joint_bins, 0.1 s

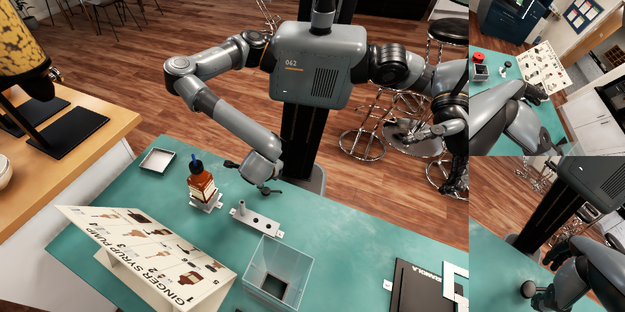R joints 86 51 -84 105 131 -85 -103, 425 -64 850, -1 0 -100, -98 21 1, 52, tips 17 13 124, 27 81 124, 6 81 124, -13 40 66. L joints -12 69 45 137 -115 69 -54, 480 275 1127, 75 -61 -26, -53 -78 32, 96, tips 17 13 122, 29 -106 124, 6 -107 125, -18 -107 121. Torso joints 560. Base. Camera 886 31 1523, -60 -26 -76, -33 94 -6

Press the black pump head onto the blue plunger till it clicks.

128 128 128 128 128 128 128 138 128 128 128 128 128 128 128 128 128 128 128 128 128 128 128 128 128 128 128 255 128 128 128 128 128 128 128 128 128 128 128 128 128 128 128 128
